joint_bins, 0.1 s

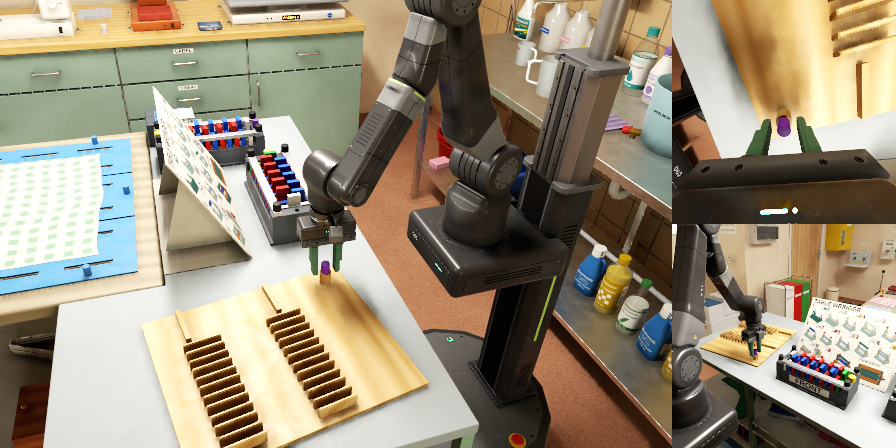R joints -18 35 108 0 37 -71, 446 60 889, 0 0 -100, 100 -2 0, 36. Torso joints 467. Base. Camera 730 931 1630, -27 -78 -57, -95 31 3

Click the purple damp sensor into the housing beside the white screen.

128 128 128 128 128 128 9 128 128 128 128
